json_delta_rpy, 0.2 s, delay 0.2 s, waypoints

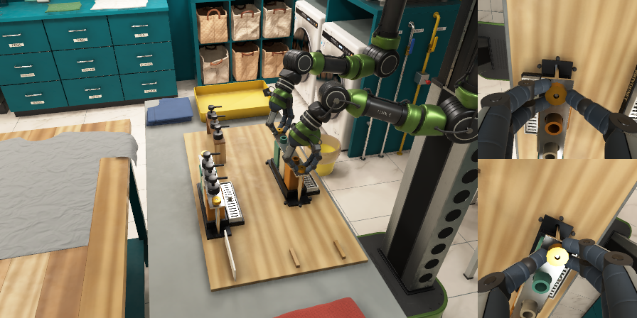R 492 -118 152, 0 0 -100, -87 -49 0, 16, tips 0 -19 144, 12 14 146, -12 14 146. L 493 106 154, -1 0 -100, 100 -1 -1, 15, tips 0 17 144, 12 -16 146, -12 -14 146. Base. Camera 856 943 835, -16 -79 -59, -98 21 -1

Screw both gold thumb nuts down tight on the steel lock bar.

{"right": {"position": {"x": -1.2, "y": 1.5, "z": 0.6}, "rotation": {"roll": 0.2, "pitch": -0.2, "yaw": 55.1}, "grip": 0.17, "thumb": {"thumb_x": 0.0, "thumb_y": -2.0, "thumb_z": 0.0}, "index": {"index_x": 0.0, "index_y": 2.0, "index_z": 0.0}, "middle": {"middle_x": 0.0, "middle_y": 2.5, "middle_z": 0.0}}, "left": {"position": {"x": -0.1, "y": 3.1, "z": 0.0}, "rotation": {"roll": 0.1, "pitch": -0.2, "yaw": 55.2}, "grip": 0.17, "thumb": {"thumb_x": 0.0, "thumb_y": 2.1, "thumb_z": 0.0}, "index": {"index_x": 0.0, "index_y": -2.5, "index_z": 0.0}, "middle": {"middle_x": 0.0, "middle_y": -2.5, "middle_z": 0.0}}, "base": {"forward": 0.1, "left": -0.2, "turn_left": 0.0}}
